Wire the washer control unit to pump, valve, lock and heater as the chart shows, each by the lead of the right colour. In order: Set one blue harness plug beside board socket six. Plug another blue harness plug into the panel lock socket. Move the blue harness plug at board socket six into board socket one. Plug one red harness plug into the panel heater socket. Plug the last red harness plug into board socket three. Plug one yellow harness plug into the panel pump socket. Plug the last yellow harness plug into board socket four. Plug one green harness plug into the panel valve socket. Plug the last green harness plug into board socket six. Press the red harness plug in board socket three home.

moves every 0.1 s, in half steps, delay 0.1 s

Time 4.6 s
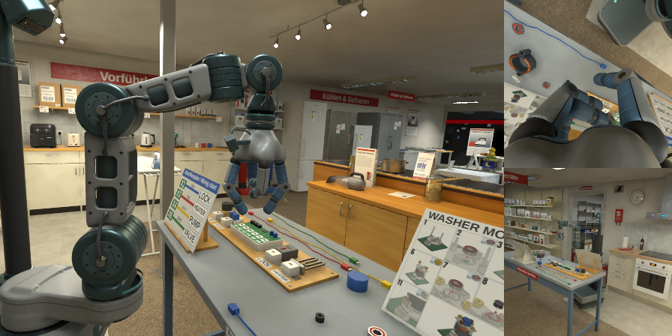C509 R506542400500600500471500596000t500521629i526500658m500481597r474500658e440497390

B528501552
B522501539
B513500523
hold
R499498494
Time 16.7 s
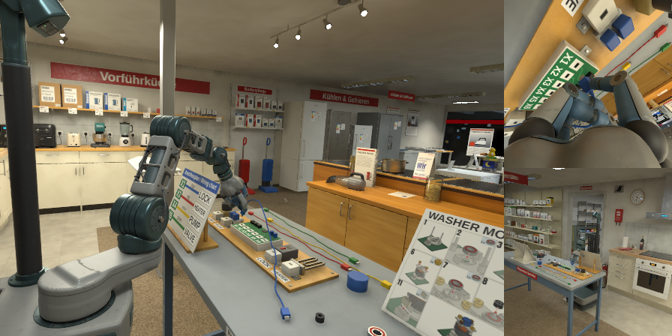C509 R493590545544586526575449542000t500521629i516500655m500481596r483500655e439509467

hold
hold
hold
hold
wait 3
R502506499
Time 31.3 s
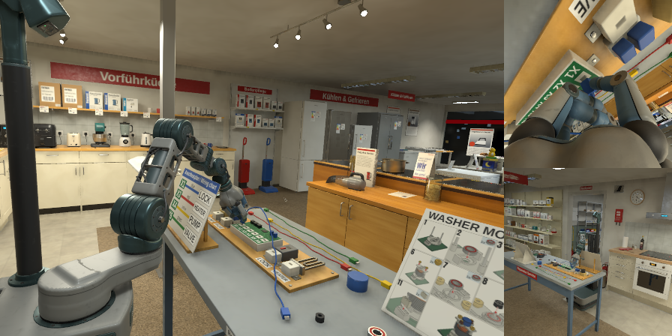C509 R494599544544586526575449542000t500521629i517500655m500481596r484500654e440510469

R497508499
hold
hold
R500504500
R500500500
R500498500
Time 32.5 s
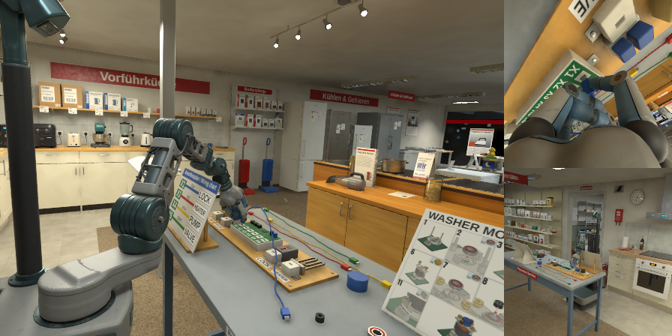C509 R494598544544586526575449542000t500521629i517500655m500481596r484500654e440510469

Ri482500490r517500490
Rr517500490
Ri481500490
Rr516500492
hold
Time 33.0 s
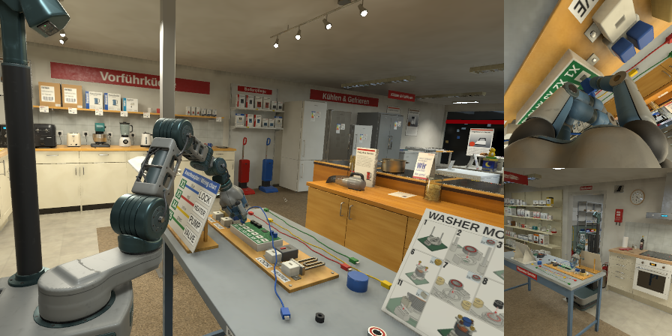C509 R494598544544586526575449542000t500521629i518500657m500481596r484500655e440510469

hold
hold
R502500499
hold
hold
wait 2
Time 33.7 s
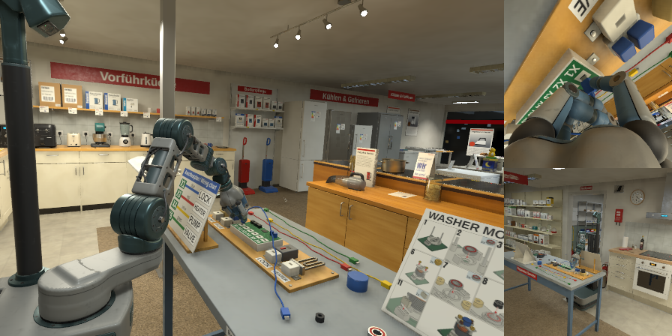C509 R494598544544586526575449542000t500521629i518500657m500481596r484500656e440510469

R502502499
R503506501
R500508500
R500508500
R499508498
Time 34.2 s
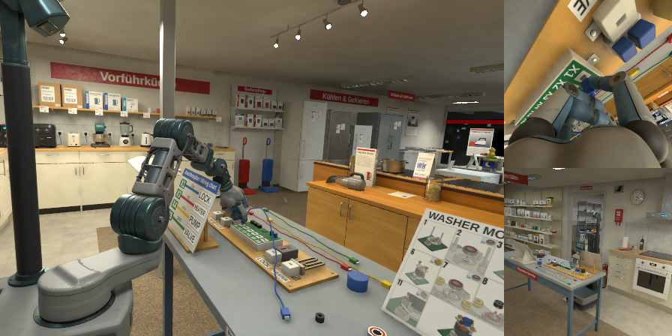C509 R494599544544586527575448542000t500521629i517500657m500481596r484500656e440510469

R500510500
hold
hold
R497508499
hold
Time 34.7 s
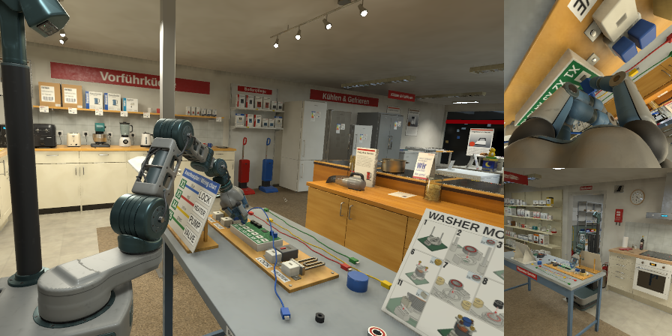C509 R495599544544586527575448542000t500521629i517500657m500481596r484500656e440510469

hold
hold
R500508500
hold
R502508499
hold
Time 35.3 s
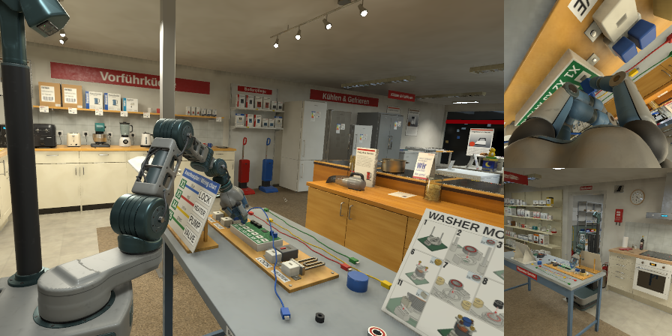C509 R494599544544586527575448542000t500521629i517500657m500481596r484500656e440510469

hold
R504494500
R510478494
R523466480
R533464458
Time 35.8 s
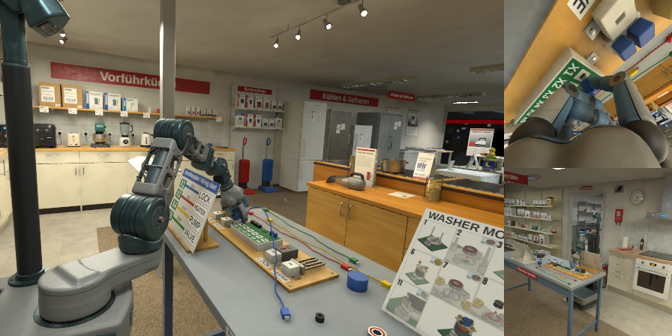C509 R496596544544586526575449542000t500521629i518500657m500481596r484500656e441509467

R545472437
R548480424
R548486412503500494500
R545492407505500488500
R541496407509500483500
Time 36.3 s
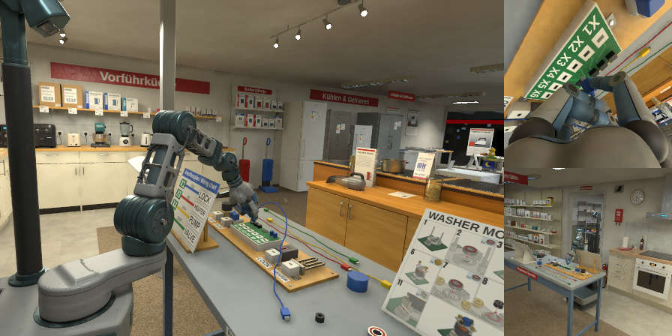C509 R507590525547584528573446541000t500521629i518500657m500481596r484500656e445502451

R540500412511500480500
R532512424508500482500
R522526441505500488500
R511534463501500495500
R503532482501500497500
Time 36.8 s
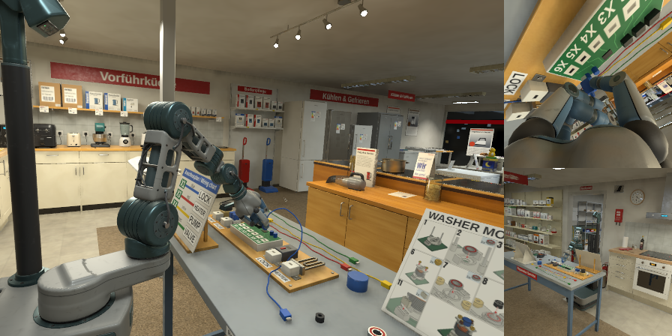C509 R515593506557575533565434537000t500521629i518500657m500481596r484500656e445500440

R499520494
R499508498
hold
hold
hold
R498504501502500499500
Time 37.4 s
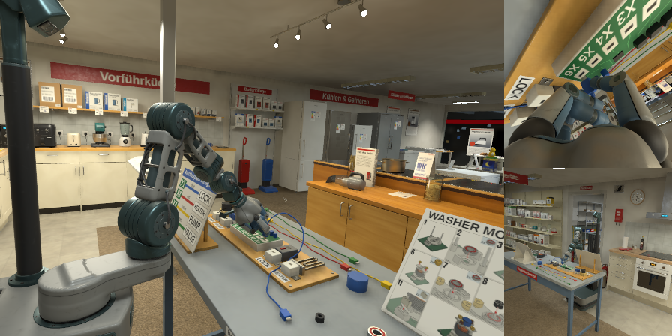C509 R516597505558574533564433537000t500521629i518500657m500481596r484500656e446500441

R497508499
R497512499
R500510500
R500510500
R502510499
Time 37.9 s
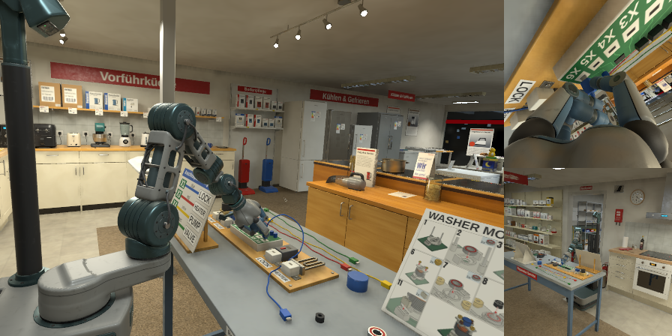C509 R515599505558574534564432537000t500521629i518500657m500481596r484500656e447501442

R502512499
R503512501
R500512500
hold
hold
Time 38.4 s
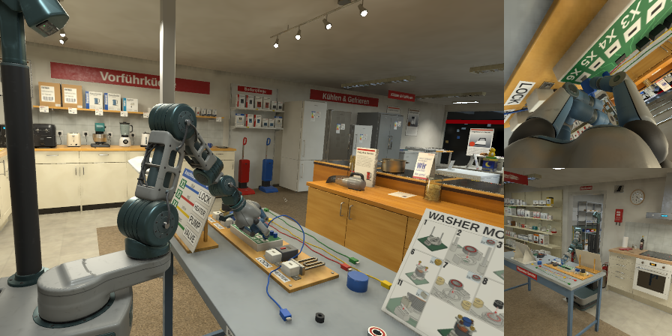C509 R515599505559573534564432536000t500521629i517500657m500481596r484500656e447501443

hold
hold
R501512502
hold
R501514502
R500516500
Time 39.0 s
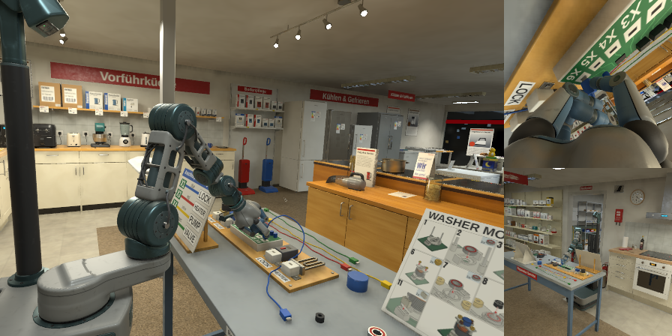C509 R516599505559573534563432536000t500521629i517500656m500481596r484500656e447501443

R500516500
R501516502
R503514501
hold
hold
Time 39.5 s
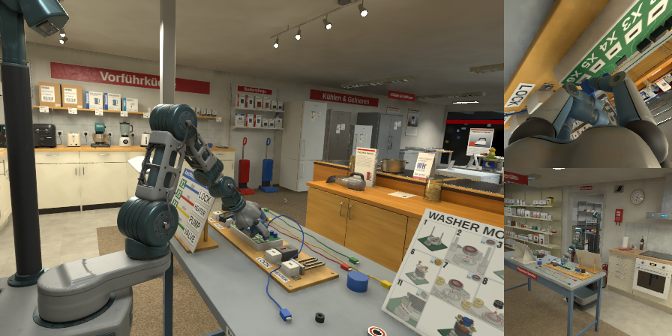C509 R515600505559573535563432536000t500521629i516500656m500481596r483500656e447501443

hold
hold
R500508500
R500506500
R500504500
hold
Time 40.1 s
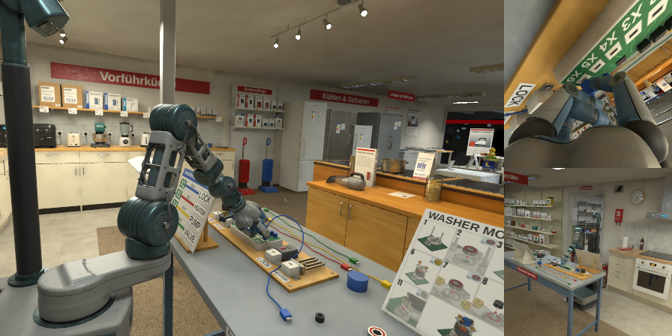C509 R515600505559573534564432537000t500521629i516500656m500481596r483500656e447501443

hold
Ri509500499r491500499
hold
Rr491500499
Ri510500501m500495502r492500501
Ri504500502r497500502
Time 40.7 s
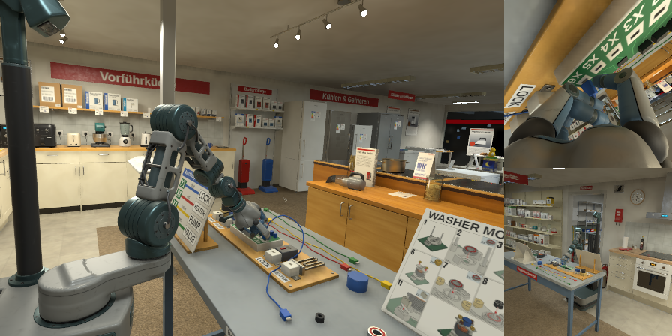C509 R515601505558574534564432537000t500521629i526500655m500481596r474500655e447501443

Ri501500502r500500502
hold
hold
hold
R500498500499500503500
R500496500498500508500
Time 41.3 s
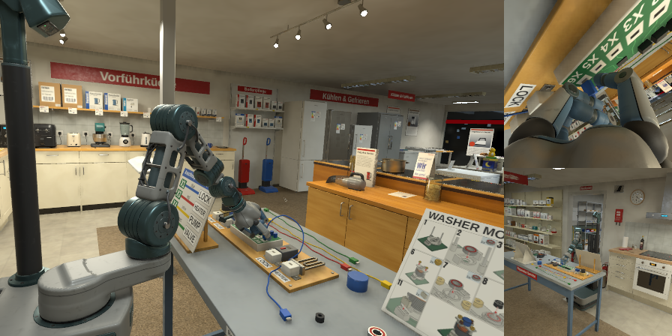C509 R515601505558574534564433537000t500521629i527500657m500481596r474500657e447501443

R500494500495500515500
R501494502492500518500
R501492502491502521500
R503492501491502521500
R502492499494500517500
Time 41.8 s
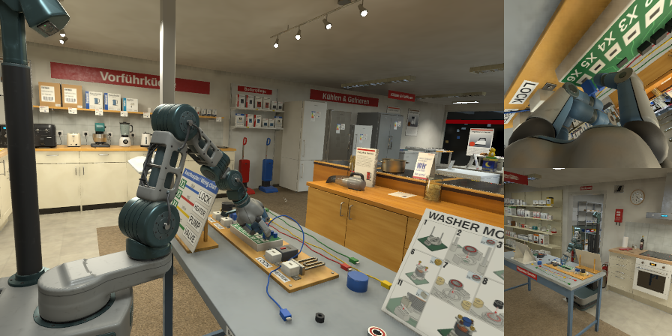C509 R515599505547583529573445540000t500521629i527500657m500481596r474500657e450501441

R500496500495500512500
R500498500
hold
hold
hold
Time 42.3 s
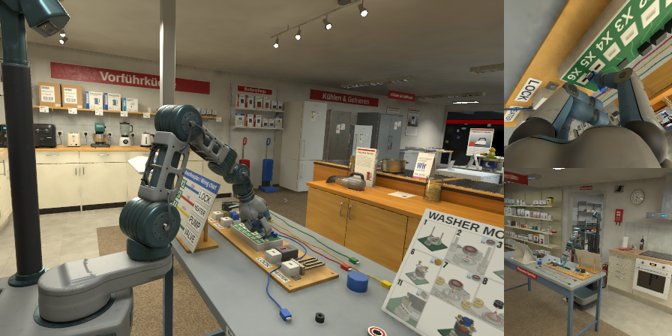C509 R515599505541587527577451541000t500521629i527500657m500481596r474500657e451501441

R502488496
R506476490498498501500
R509464479495494503500
R512462468487488505500
R511464452476478507500
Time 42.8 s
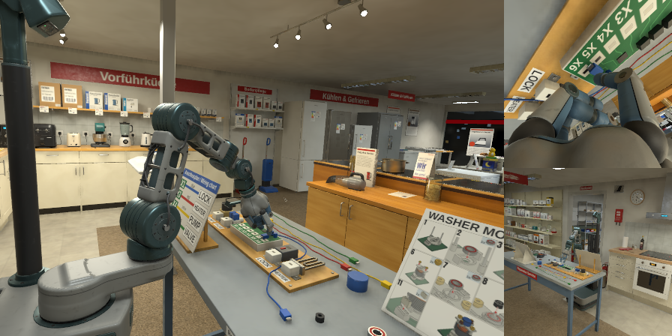C509 R516592501538589524576454546000t500521629i527500657m500481596r474500657e450500437

R511470438468468509500
R509482423463460512500
R506494411461458513500
R505502405460458514500
R504506403457456513500
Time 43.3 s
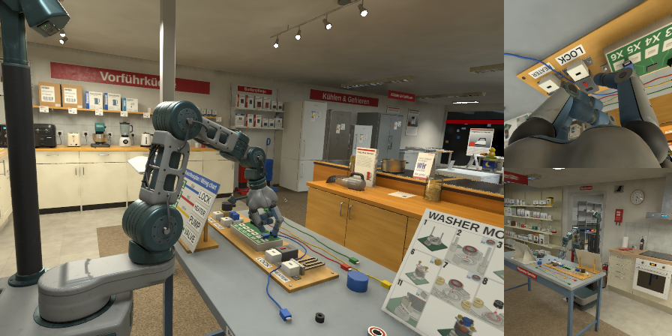C509 R518588480524597506558481580000t500521629i527500657m500481596r474500657e453500431

R503506401457456513500
R503508401457458513500
R503510401457458513500
R501514402457456513500
R502522404457456513500
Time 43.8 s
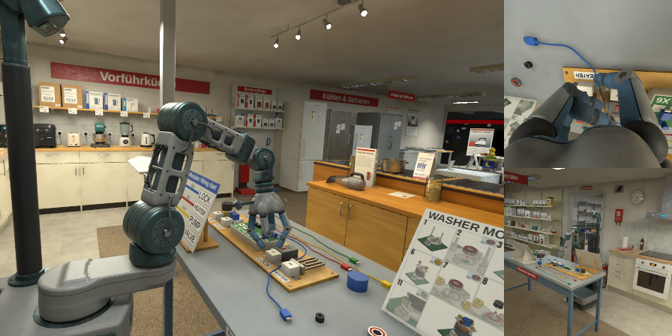C509 R518590454515596478522519596000t500521629i527500657m500481596r474500657e457501429

R503530408457456513500
R502538420456456512500
R503540429456458512500
R502540443459460510500
R503536454466466508500
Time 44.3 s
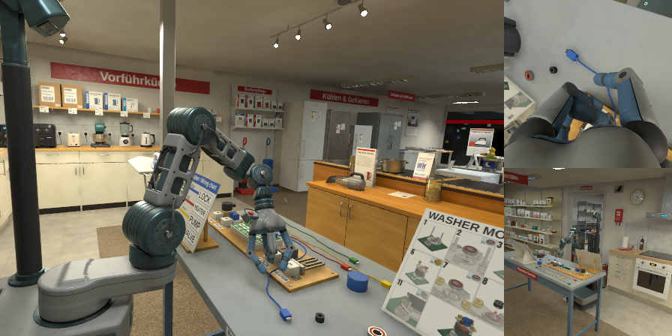C509 R519599434518585451483552584000t500521629i527500657m500481596r474500657e462504435

R501530462474476508500
R502524471484484505500
R500514484
R499506494
hold
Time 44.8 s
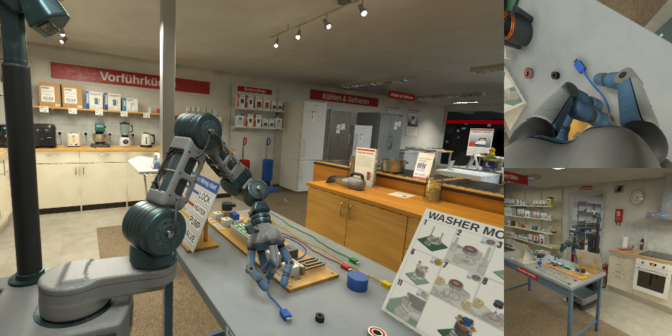C509 R519604427522579443471561573000t500521629i527500657m500481596r474500657e464506438

hold
R508508482
R516518463
R521528449
R520532451499502498500
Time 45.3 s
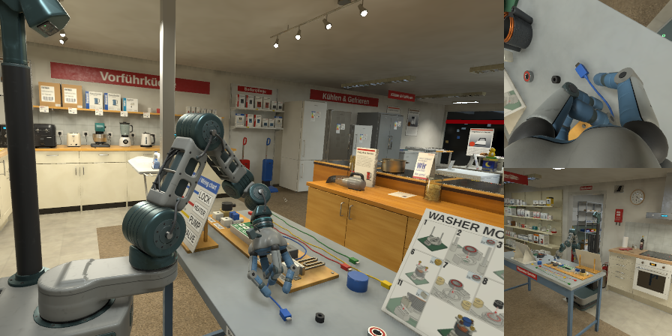C509 R522607421522579443471561574000t500521629i527500657m500481596r474500657e467506436

R516530460
R511524471
R505514485
hold
hold
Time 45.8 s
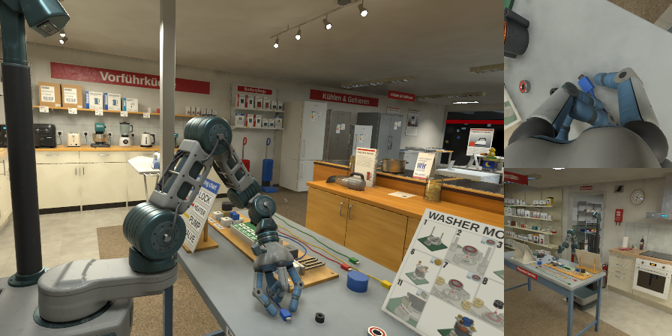C509 R524613415522579442472562573000t500521629i527500657m500481596r474500657e472508434

hold
hold
Ri491500501r510500500
Ri480500491r520500491
Ri480500491r520500491
Ri481500490r519500490
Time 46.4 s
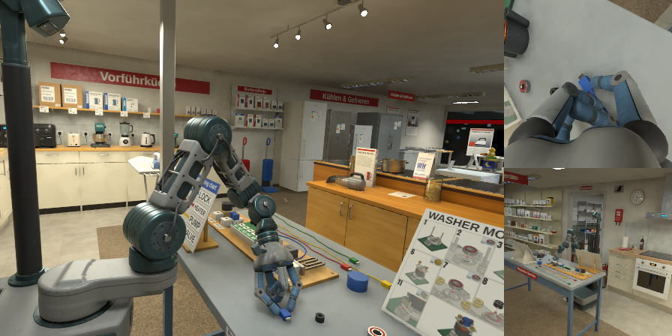C509 R524613415522579442472562573000t500521629i517500655m500481596r483500655e471508434

Ri481500489r519500489
hold
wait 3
R499490503
R499480505
R499470510506504499500
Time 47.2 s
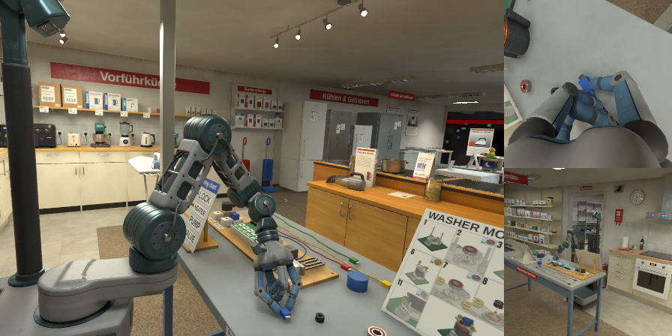C509 R524611415522579442472562573000t500521629i517500655m500481596r484500655e470507434

R500464512514510496500
R501454513525518490500
R498448517534524487500
R499442526542530485500
R498440536547532485500
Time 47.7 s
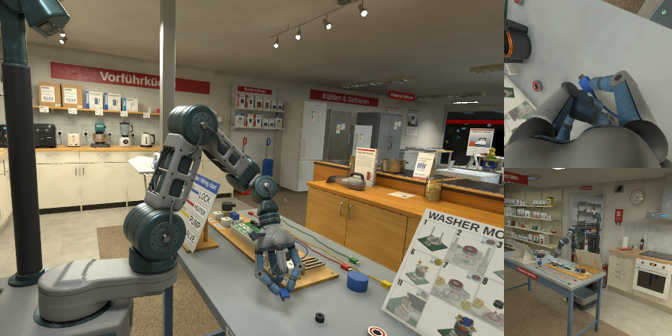C509 R524599420522589459491544589000t500521629i517500655m500481596r484500655e461500421

R497442550548534484500
R497448562548534484500
R496460574548534484500
R495472579548532484500
R492480583548532484500
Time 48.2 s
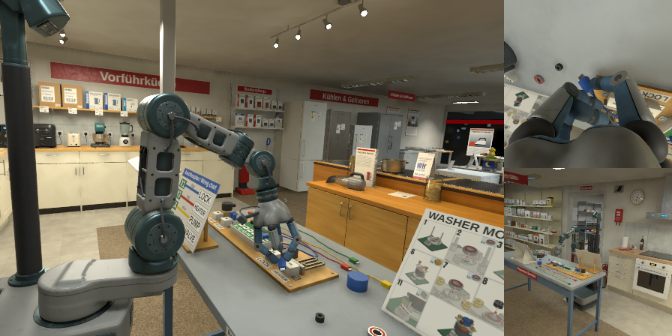C509 R523587437529595491523502597000t500521629i517500655m500481596r484500655e448498411

R492482586550532483500
R492484586550534483500
R492486586550534483500
R493488587550532483500
R493494585550532483500
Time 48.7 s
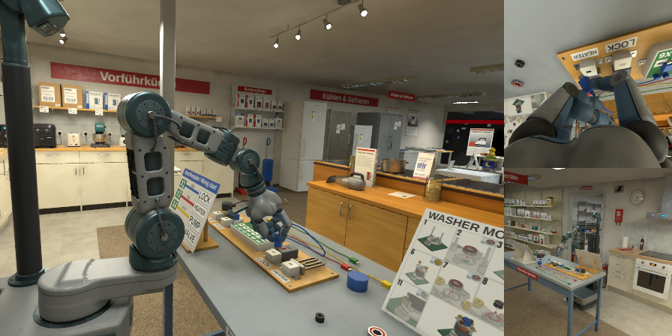C509 R522583460546587520547457577000t500521629i517500655m500481596r484500655e439498408

R492504578550532483500
R493514569546530483500
R495520547534524487500
R499522526523516491500e520496514
R499520514517510493500e544496493
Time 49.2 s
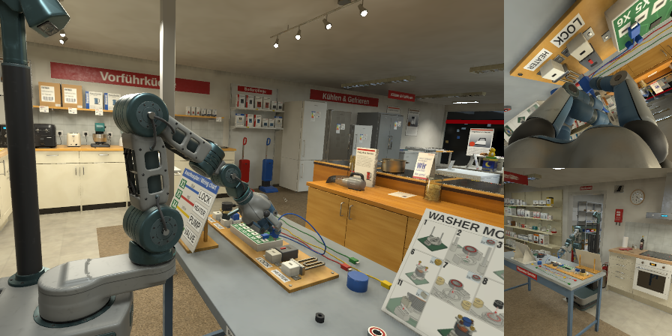C509 R521585476562571534555430545000t500521629i517500655m500481596r484500655e438498413

R499520510515508494500e551498492
R497522511513508495500e542500505
R496526514511508496500e537502525
R498532513511508496500e532506535
R500530507e523506533
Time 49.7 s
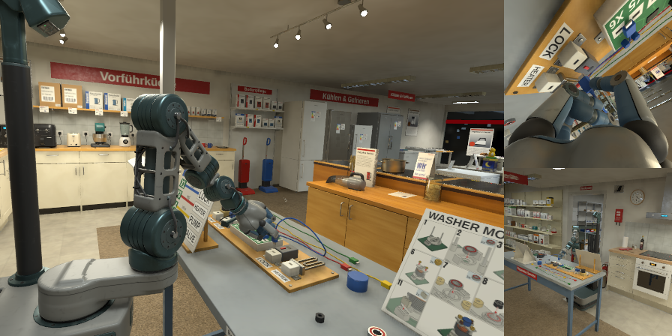C509 R521592479568563537554423533000t500521629i517500655m500481596r484500655e449498416

R498524504e514506524
R498512501
hold
hold
hold
R501506502502498499500
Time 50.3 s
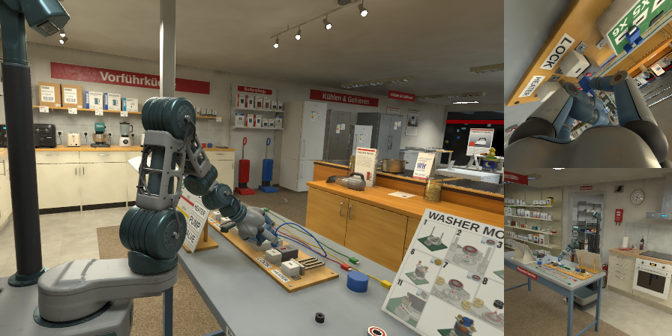C509 R521595479568563537554422532000t500521629i517500655m500481596r484500655e451499420

R501512502503498498500
R500512500
R500510500e509506504
R500510500
R500512500
